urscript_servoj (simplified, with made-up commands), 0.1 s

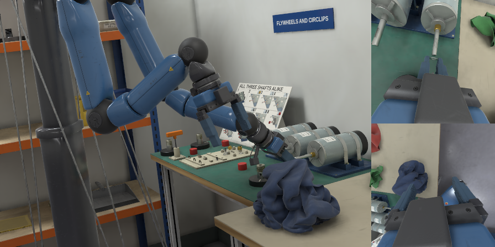R joints 12 0 125 0 -105 33, 466 -298 294, 34 -7 -94, -67 -72 -19, 94. L joints -15 14 57 -46 -49 75, 608 197 77, 58 41 -71, 58 -82 0, 20. Torso joints 831. Camera 595 -1547 562, -19 97 -18, 98 17 -11
right: servoj([0.2092, -0.0023, 2.1848, -0.0003, -1.8289, 0.5731])
right: rq_move(0)
left: servoj([-0.2679, 0.2491, 0.9949, -0.8024, -0.8591, 1.3044])
left: rq_move(201)
set_torso([0.831])

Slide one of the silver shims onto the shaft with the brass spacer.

left: servoj([-0.2589, 0.2597, 0.9836, -0.8004, -0.8526, 1.2970])
left: rq_move(213)
